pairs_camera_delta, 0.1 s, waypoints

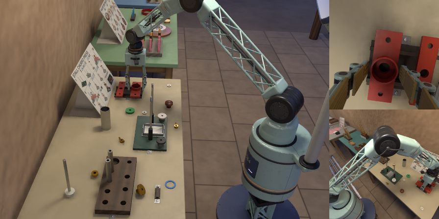R -178 -147 2187, -3 82 57, -100 -4 0, 75. Base. Camera 1185, 4 -82 -57

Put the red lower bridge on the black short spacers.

position x=+0 y=+0 z=+0 rotation rx=+0.0 ry=+0.5 rz=+0.4 grip=-48 | base forward=+0 left=+0 turn_left=+0.0
